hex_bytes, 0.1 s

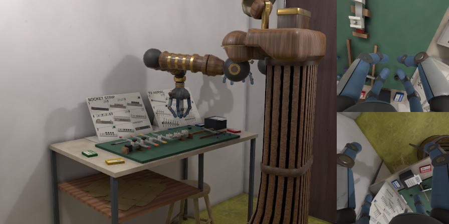R 516 255 2757, 0 100 0, -54 0 -84, 195, tips 0 -110 179, 109 0 179, 0 109 179, -109 0 179. L 73 432 2352, 0 100 -1, -98 0 -17, 35, tips 0 28 179, 28 0 179, 0 -27 179, -27 0 179. Base. Camera 573, 0 17 98, 100 0 0

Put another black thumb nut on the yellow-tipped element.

80080080080080080000080080080080080080080080080080080080071C72380380280573DD11800800800800800800800800800800800800800800800
